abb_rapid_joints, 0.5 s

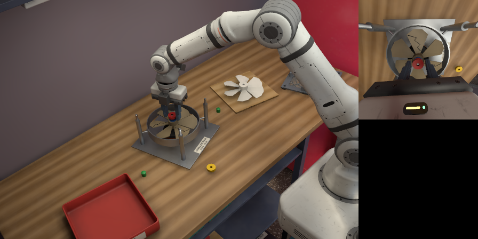R joints -22 33 90 0 57 89, 599 218 110, 0 0 -100, -92 -39 0, 38. Torso joints 481. Camera -188 773 941, 60 -44 -66, -66 -75 -9
MoveAbsJ [-22.1,33.4,89.8,-0.1,57.0,89.3], vmax, fine, tool0;
g_MoveTo 37.6;
Set_torso [481.2];

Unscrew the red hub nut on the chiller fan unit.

MoveAbsJ [-22.0,33.2,90.2,-0.1,56.7,94.8], vmax, fine, tool0;
g_MoveTo 21.3;
